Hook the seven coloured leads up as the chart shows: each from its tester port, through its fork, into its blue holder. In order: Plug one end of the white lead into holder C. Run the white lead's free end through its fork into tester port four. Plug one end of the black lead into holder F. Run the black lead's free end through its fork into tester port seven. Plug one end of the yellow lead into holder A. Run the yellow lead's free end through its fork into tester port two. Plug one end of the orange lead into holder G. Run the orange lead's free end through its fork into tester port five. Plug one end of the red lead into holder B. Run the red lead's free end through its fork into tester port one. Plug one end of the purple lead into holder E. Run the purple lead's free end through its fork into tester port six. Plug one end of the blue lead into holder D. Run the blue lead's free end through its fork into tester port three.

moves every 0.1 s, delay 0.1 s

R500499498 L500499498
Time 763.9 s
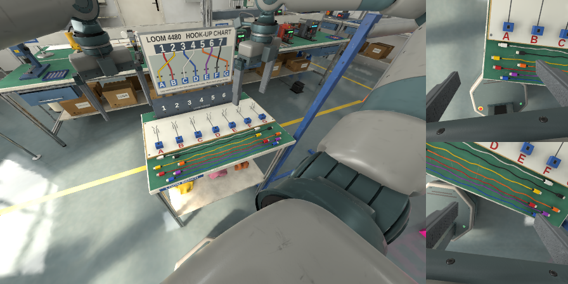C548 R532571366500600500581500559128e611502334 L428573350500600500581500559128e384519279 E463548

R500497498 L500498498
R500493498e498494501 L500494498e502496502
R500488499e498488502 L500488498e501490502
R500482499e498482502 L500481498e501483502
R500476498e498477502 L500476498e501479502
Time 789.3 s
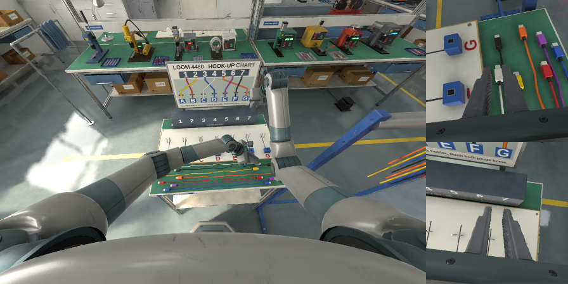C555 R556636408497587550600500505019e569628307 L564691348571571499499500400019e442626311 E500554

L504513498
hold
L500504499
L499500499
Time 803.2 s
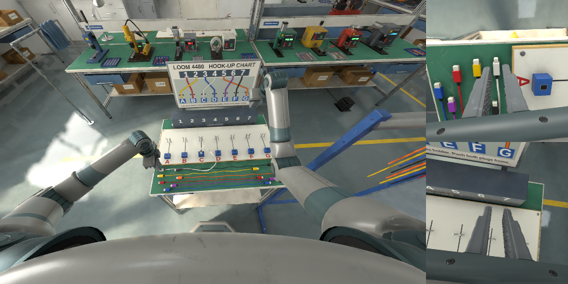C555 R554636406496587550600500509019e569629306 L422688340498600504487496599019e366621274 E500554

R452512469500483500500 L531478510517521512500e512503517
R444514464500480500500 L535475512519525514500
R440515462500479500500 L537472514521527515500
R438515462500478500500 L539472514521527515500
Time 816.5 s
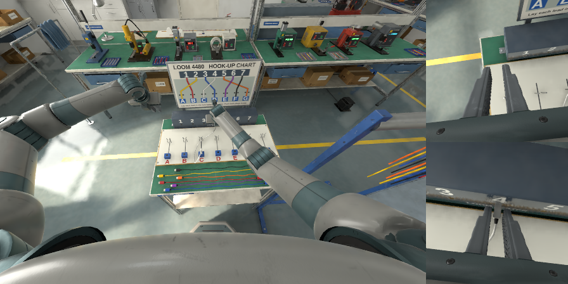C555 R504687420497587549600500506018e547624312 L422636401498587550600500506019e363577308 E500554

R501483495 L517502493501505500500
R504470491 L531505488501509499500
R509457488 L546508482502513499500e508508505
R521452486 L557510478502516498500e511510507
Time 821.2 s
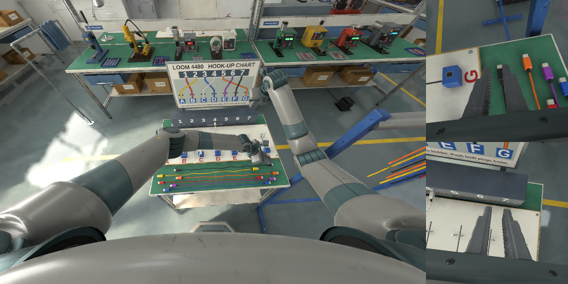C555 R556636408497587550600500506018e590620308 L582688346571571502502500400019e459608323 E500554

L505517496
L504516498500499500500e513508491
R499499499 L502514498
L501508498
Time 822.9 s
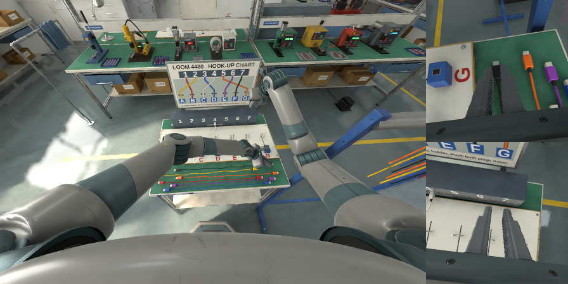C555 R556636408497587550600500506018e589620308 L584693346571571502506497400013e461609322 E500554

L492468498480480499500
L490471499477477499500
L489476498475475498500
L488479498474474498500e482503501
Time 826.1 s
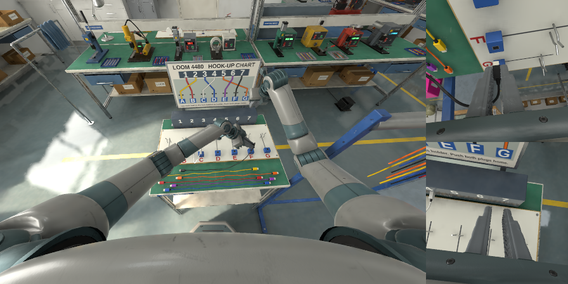C555 R556636408497587550600500506018e590620308 L557677367570571504494500600013e443627310 E500554

hold
L500505500
L500510501
L500514500e506499501
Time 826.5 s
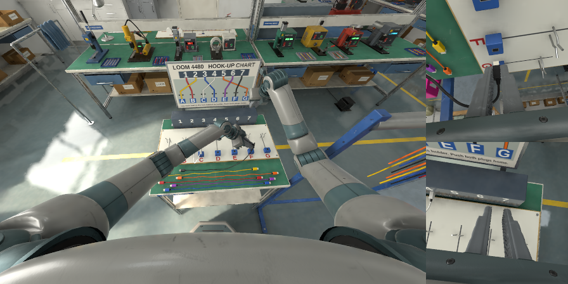C555 R556636408497587550600500506018e590620308 L557678367570571504494500600013e443627310 E500554

L500513499
L499511499
L499508499
L499507499
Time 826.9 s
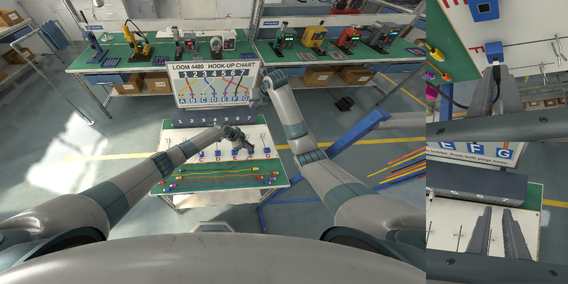C555 R556636408497587550600500506018e590620308 L557684367570571504494500600013e444627310 E500554

L499507498
L499507498
L499509498500500501500
L499510498
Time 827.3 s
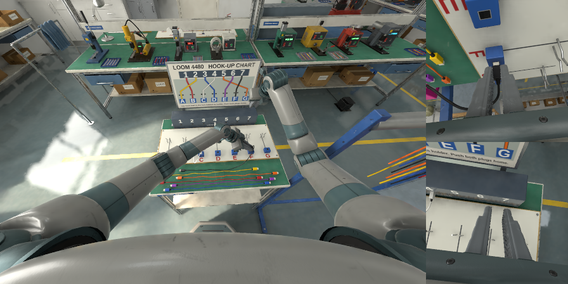C555 R556636408497587550600500506018e590620309 L558685367571571504494500600013e445628310 E500554

L499512498
hold
L499510498
hold
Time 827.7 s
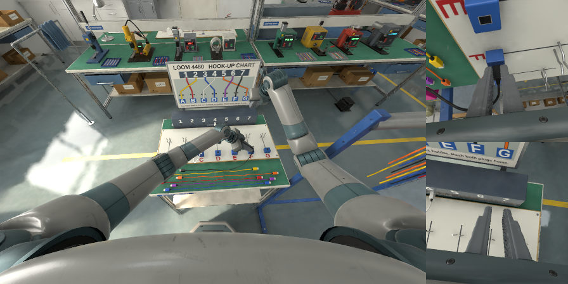C555 R556636409497587550600500506018e590620309 L558687368571571504494500600013e446628309 E500554

hold
L499502498
L499497499500500501500
hold
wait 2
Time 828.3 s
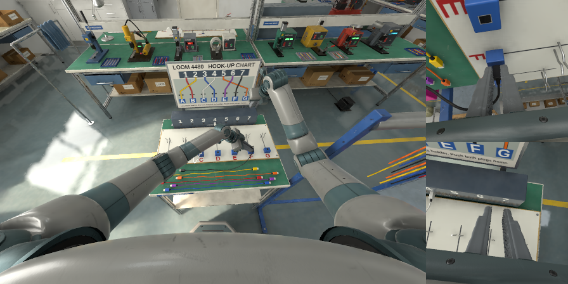C555 R556636408497587550600500506018e590620308 L557686367570571504494500600013e445628309 E500554

hold
hold
L499496499500500499510
L499496499500500499506
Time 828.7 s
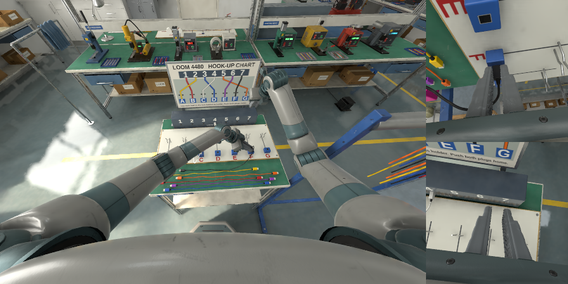C555 R556636408497587550600500506018e590620308 L557687367570571504494500600013e446628309 E500554

hold
hold
L495495498
L489485498
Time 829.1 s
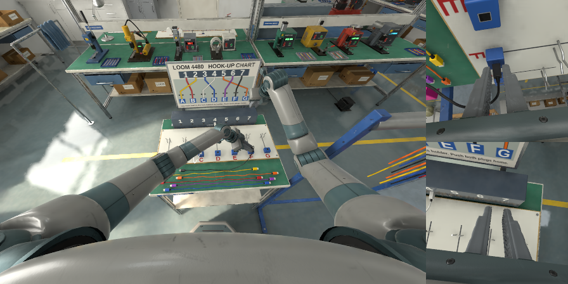C555 R556636408497587550600500506018e590620308 L557686367570571504494500600019e445628309 E500554

L479474494500501501500
L469465487500501503500
L460463476500501507500e455494505
L454466464499501510500e452493504
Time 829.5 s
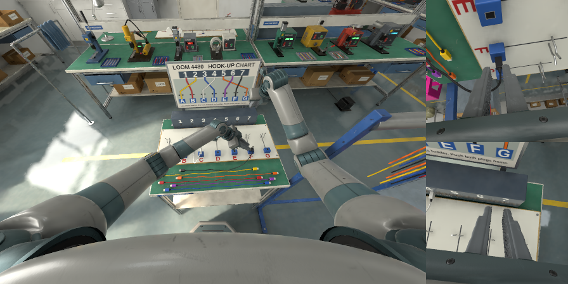C555 R556636408497587550600500506018e590620308 L548676364568573504495499600019e433627310 E500554

L449473457499502513500
L443480456499502515500
L436487463499503516500
L430495471499503517500e455485501
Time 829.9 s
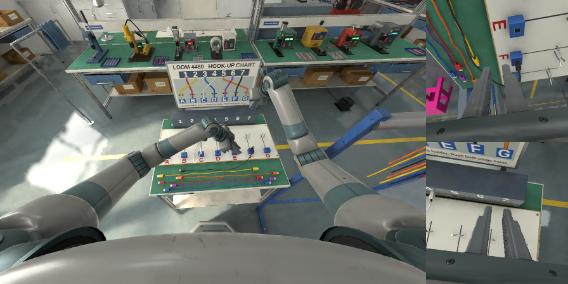C555 R556636408497587550600500506018e590620308 L529668350555583504496498600019e417625310 E500554

L426502479498503517500e455483501
L424506484498502516500e455483499
L423509486498502516500e456484496
L422509488499502517500e458483494
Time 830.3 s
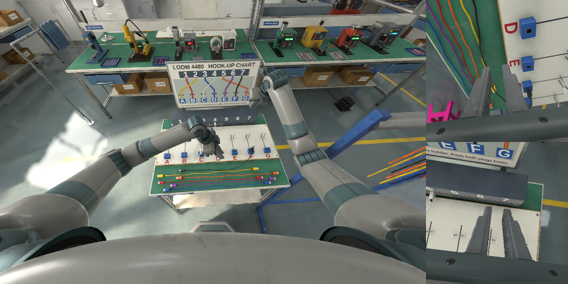C555 R556636408497587550600500506018e590620308 L504669345539592502499498600019e401620309 E500554

L422509488499503517500e460482493
L422509488499503517500e461482491
L423511488499502516500e462483489
L424514489499502516500e464485487
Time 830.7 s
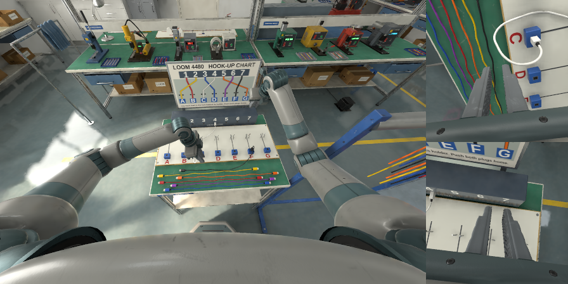C555 R556636408497587550600500506018e590620308 L477672342520598501502499600019e386614306 E500554

L430522490499502515500e470489486
L440533492499502514500e478496485
L454537494499501511500e487501487
L468533495499501508500
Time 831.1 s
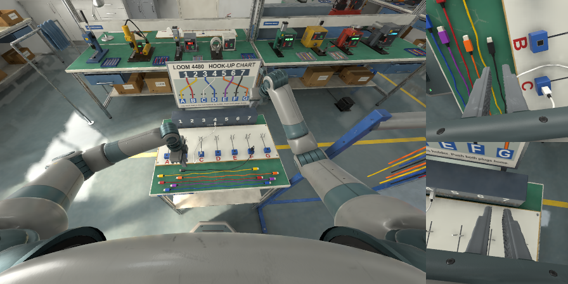C555 R556636408497587550600500506018e590620309 L458681339506600500504500600019e378611302 E500554

L481522497500500505500
hold
L497504499
hold
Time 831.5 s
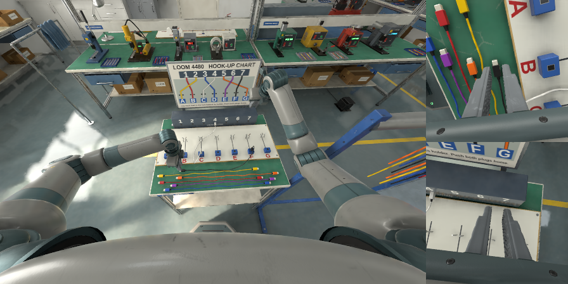C555 R556636408497587550600500506018e590620308 L451688339500600500504500600019e376613299 E500554

hold
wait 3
L502499500
hold
hold
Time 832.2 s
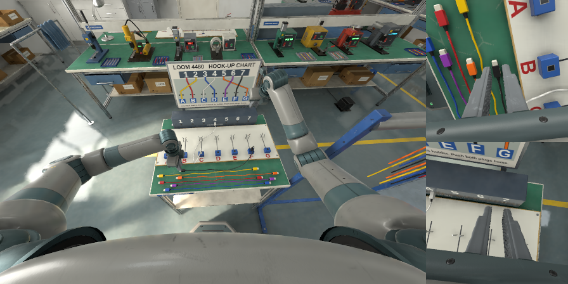C555 R556636408497587550600500506018e590620309 L451688339500600500504500600019e376613299 E500554

hold
L500506497500497500500
L500513496500495500500
L500518496
L500518498501497500500
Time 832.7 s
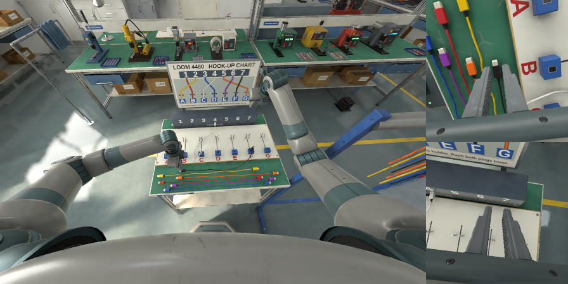C555 R556636408497587550600500506018e590620309 L451690338500600499501501600019e377614298 E500554

L501517498
L501515499
L500509499
hold
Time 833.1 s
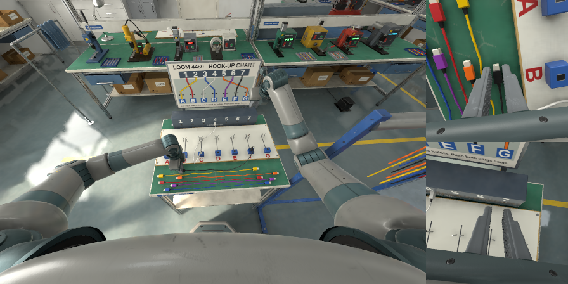C555 R556636408497587550600500506018e590620309 L451697338500600500499500600019e378617296 E500554

hold
hold
hold
Re492504500
Re480510499
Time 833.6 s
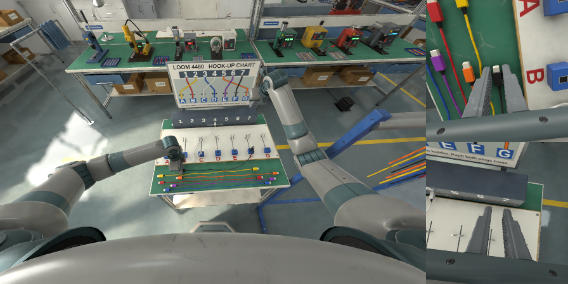C555 R556636408497587550600500506018e590620309 L451698338500600500499500600019e378617296 E500554

Re469514498
Re463515498
Re461514498
Re459512498
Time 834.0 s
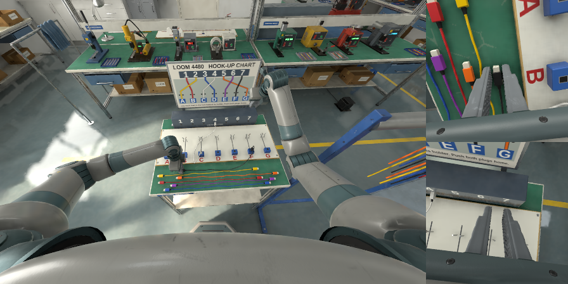C555 R556636408497587550600501506018e579625308 L451698338500600500499500600019e378617296 E500554

Re463509499 L501499499
hold
hold
hold
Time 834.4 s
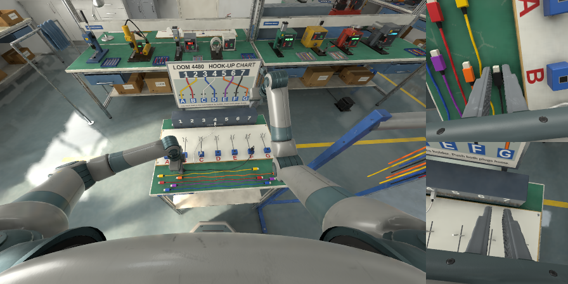C555 R556636408497587550600500506018e570628307 L451698338500600500499500600019e379617296 E500554

hold
R500499499501500500513 L500499499500500500481
hold
R500499499500500500500
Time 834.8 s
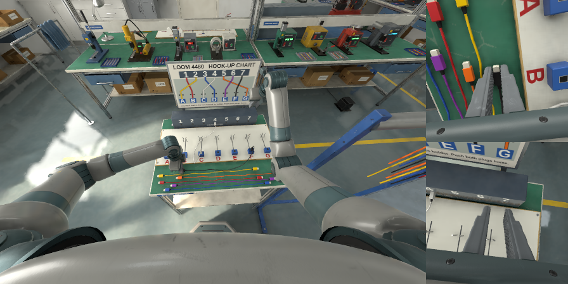C555 R556636408497587550600500506032e569628307 L451698338500600500499500600013e378617296 E500554

hold
R501499497 L501496499
R501500493500500501500 L502487500
R502501486500500503500 L506475500501502499500e498490508
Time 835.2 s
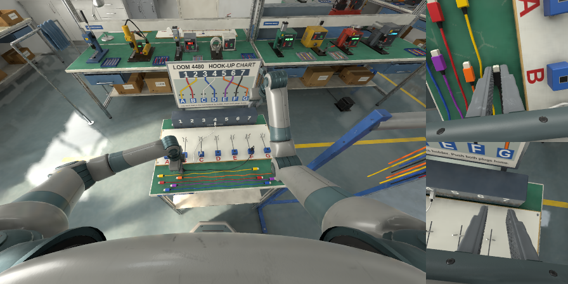C555 R556636408497587550600500506031e570628307 L451697338500600500499500600013e378617296 E500554

R503502479500500505500 L516463500504507497500e497488510
R503503472500500506500 L528456501507512494500e498488511
R504504466499500507500 L542453502511518490500e500490511
R504505461499500509500 L551452503513522487500
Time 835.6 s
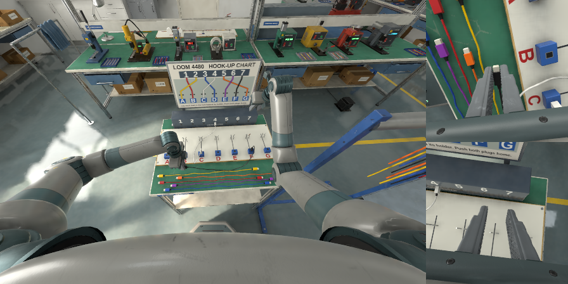C555 R557637399491586550600507506031e571633301 L459683339507600507511492599013e377613299 E500554

R505506459499500509500 L557454504515525486500
R505506458499500510500 L561457504516526485500
R505506457499500510500 L565462507517527484500e512499511
R505506457499500510500 L568469508517527484500e515501512
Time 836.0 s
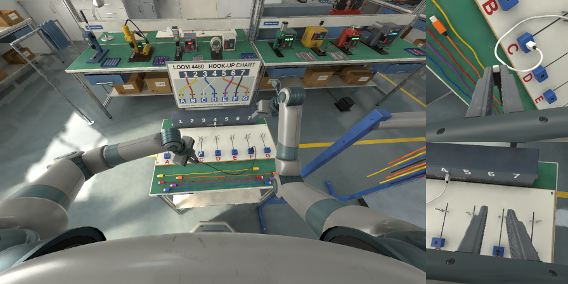C555 R558639387483585550598517505031e572639293 L477670340525595518534474590013e379612302 E500554

R504507457499500509500e514516467 L571477511517527484500e519504512
R504507457499500509500e528513464 L573483512516527484500e524507512
R505506457499500509500e540510461 L573489513516527484500e526508512
R505506457499500510500e544507458 L573492514516526485500e529507513
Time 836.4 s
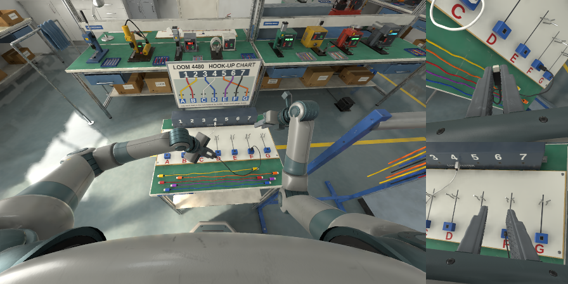C555 R559642371473583549596529505031e579646278 L505662344552582523554447565013e388613307 E500554

R504506457499499510500e546504456 L572494514516526485500e531506515
R504506457499499510500e547501453 L572495514516525485500e534502518
R504506457499499510500e548497451 L571495515516525484500e537498521
R503506458499500510500e543495449 L570495515516525485500e540491526
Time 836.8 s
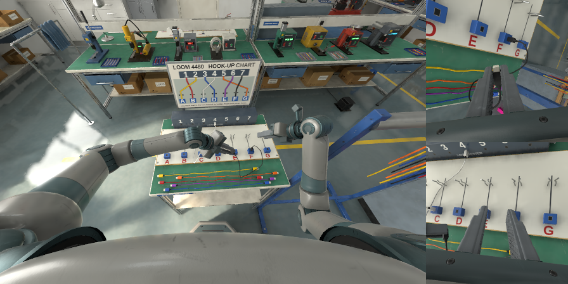C555 R561644356463579549592539505031e595647261 L530660349572567518559428536013e400614314 E500554

R502507459499500510500e529498450 L566495514515524486500e543486528
R500509464499500509500e513502455 L558495513514521487500e543483528
R495513475e499505467 L545496511511515490500e536486522
R492515486500499504500e493506479 L530497509507510493500
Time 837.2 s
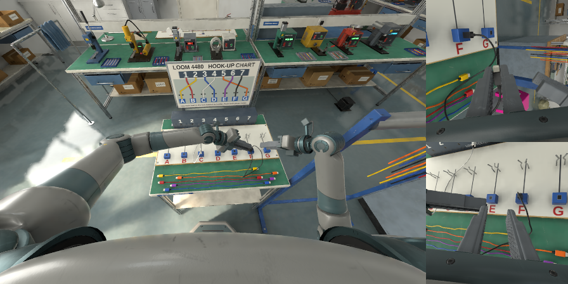C554 R561647345456576548588548504031e601647248 L549659353584554507553416510013e410611321 E500554

R490514495e491505489 L515499505504505496500
R492510498
R495506499
L499499498
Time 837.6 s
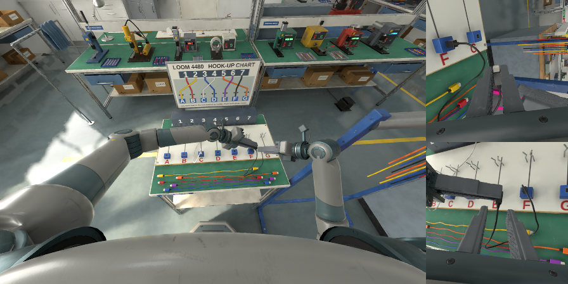C555 R558652343454575548586550505031e599649241 L555659355587550505550413503013e418609324 E500554

hold
hold
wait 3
L498499498
hold
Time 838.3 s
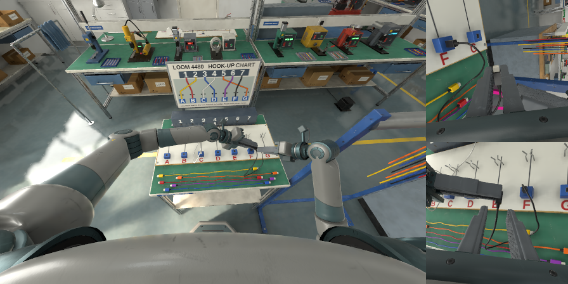C555 R558652343454575548586550505031e599649241 L555659355587550505550413503013e418609324 E500554

L498499497
hold
hold
hold
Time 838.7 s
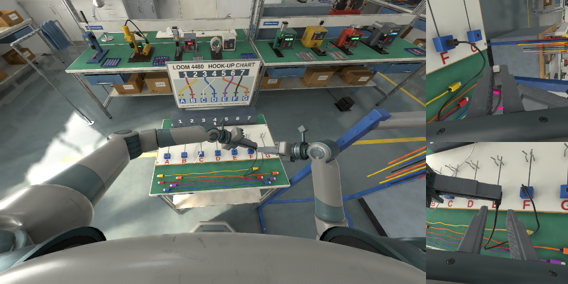C555 R558652343454575548586550505031e599649241 L554659354587550505550413503013e417609324 E500554

R496505502500500499500
R492511506
R488516509
R487517510
R489516509
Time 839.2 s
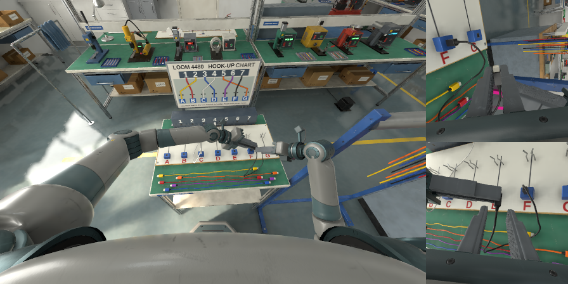C555 R556656346454575548587550505031e596650242 L554659354587550505550413503013e417609324 E500554

R491512507
R494508504
hold
hold
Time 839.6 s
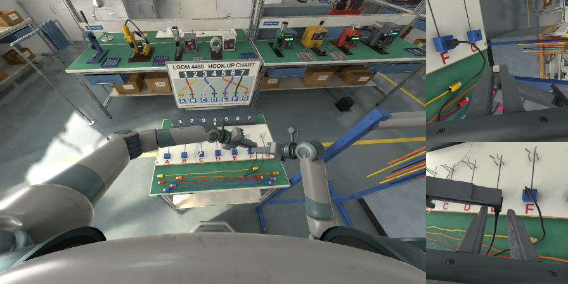C555 R553660348454575548587550505031e594650242 L554659354587550505550413503013e417609324 E500554

hold
R499499499500500500468
hold
hold
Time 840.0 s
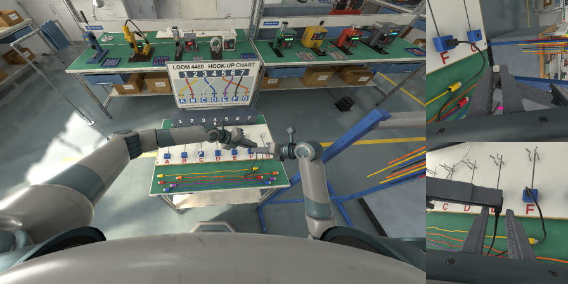C555 R553660349454575548587550505013e593650242 L554659354587550505550413503013e417609324 E500554

hold
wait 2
L499499499500500500510
L499499499500500500506
hold
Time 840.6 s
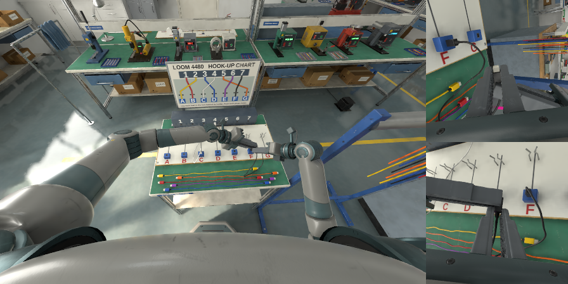C555 R553660349454575548587550505011e593650242 L554659354587550505550413503023e417609324 E500554

hold
L494496499
L486491499
L472485501501500502500
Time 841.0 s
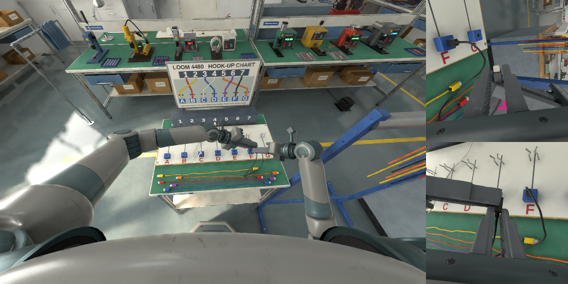C555 R553660349454575548587550505011e593650242 L553658355587550505550413503019e417609324 E500554

L458482503503499504500
R500499504500500497500 L447484507507497508500
R502499513500500492500 L441490511512494514500
R503500526501500486500 L437496516516491519500
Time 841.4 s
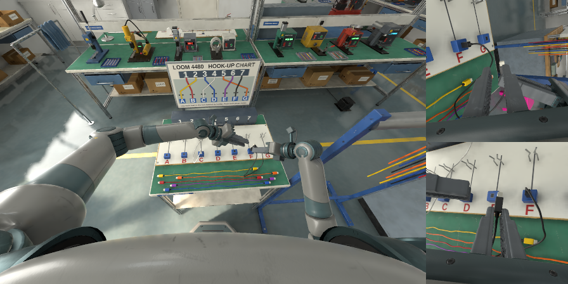C554 R553661349455576548587548505011e594650243 L539653357583555509555417500019e406604324 E500554

R505501542502500479500 L433500521519489522500
R507503554502501474500e491489563 L429501523521488524500e469492489
R508504561502501472500e487486568 L427501524521488525500
R506507562502501473500 L426500525521488525500
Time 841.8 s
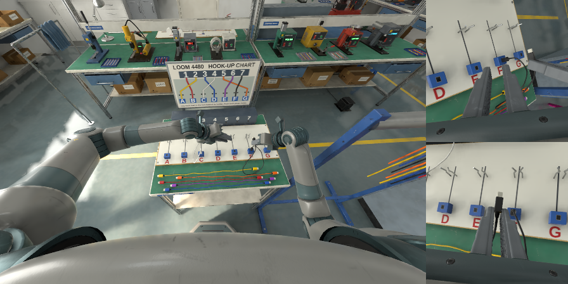C555 R556662367479585549598521505011e592647264 L513654365561571536578438490019e390600319 E500554

R504512559502500478500 L426499525521488525500
R502517555502500485500 L427497525520489525500e483492493
R500522550 L430494527517490524500e485487497
R499526546501500497500 L433489530512491522500e486481501
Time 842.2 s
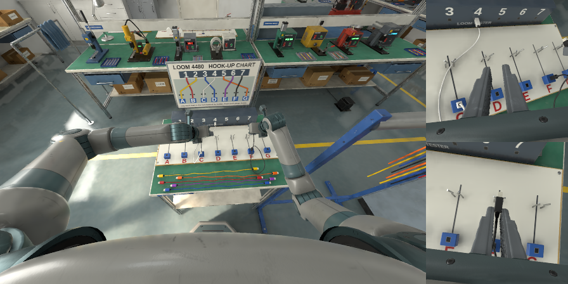C555 R557668387497587549600501505011e588642280 L488653374534573560593465489019e383597316 E500554

R497529540501500499500 L437483533507492519500e486475504
R497530533 L442478535503493516500e487469507
R498530523 L447473537498494513500
R498529515 L452469537495495510500
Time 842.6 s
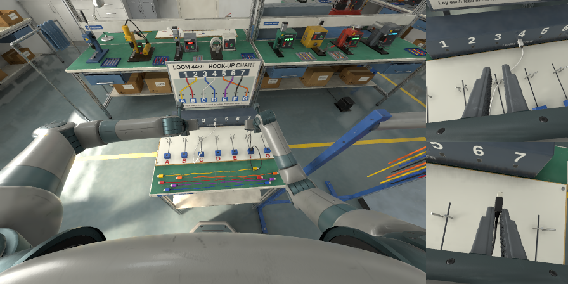C555 R557677399498587549600499505011e584640286 L470648385516573566598483495019e379590316 E500554

R499526510 L456465538492496508500
R499523509 L458463538490497506500
R499520509 L460462539489497506500
R499518509 L462463538489497505500e504461513
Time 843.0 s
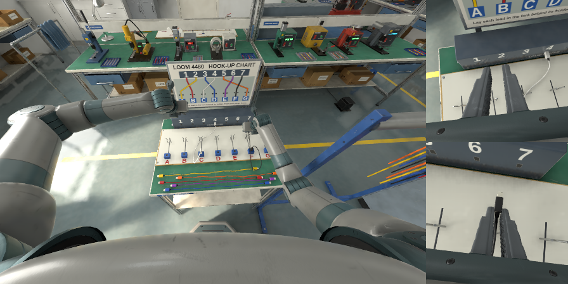C555 R556687404498587550600500505011e580640288 L453635400505581558600493501019e375574320 E500554

R499517508 L464465536490497505500
R502513508 L468468532491497504500
R509505510 L475475524493498504500
R515498514 L483482516
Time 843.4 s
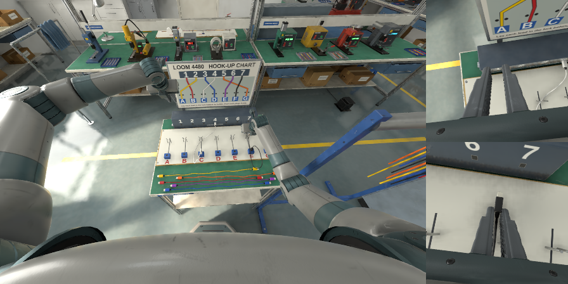C555 R557692407498587550600500505011e579639290 L442624412499588548600499505019e378563324 E500554

R518495518 L491490507498499502500
R516496519
R512496519
R508497515
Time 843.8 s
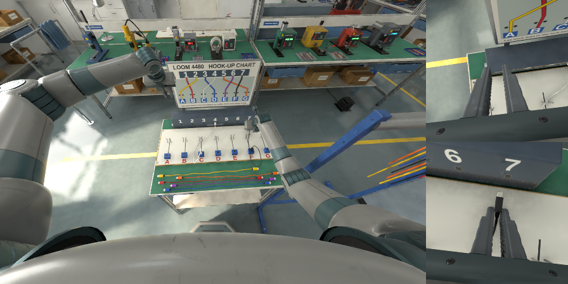C555 R563691413498587550600500505011e580635296 L439622414497589546600500505019e378562325 E500554

R504497509
hold
hold
R501499499
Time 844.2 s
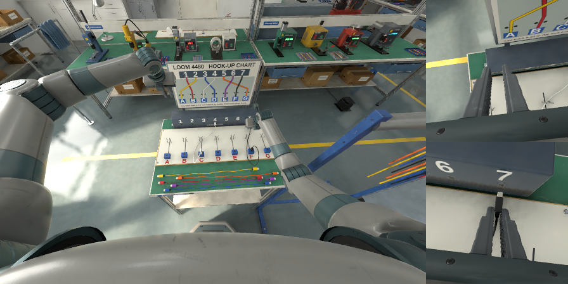C555 R564691416498587550600500505011e580633298 L439622414497588547600500506019e378562325 E500554

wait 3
L501499499
R501499499 L502499500
hold
hold
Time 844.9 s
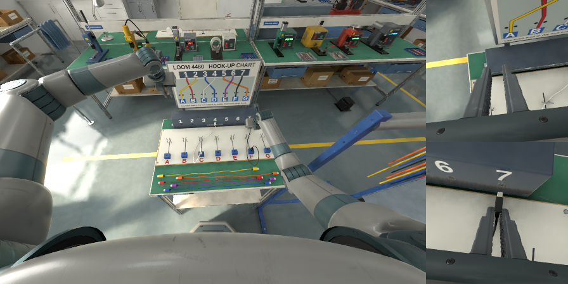C555 R564691416498587550600500505011e580633298 L439622414497588547600500506019e379562325 E500554

hold
R501498499
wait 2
R500497501
R499495503
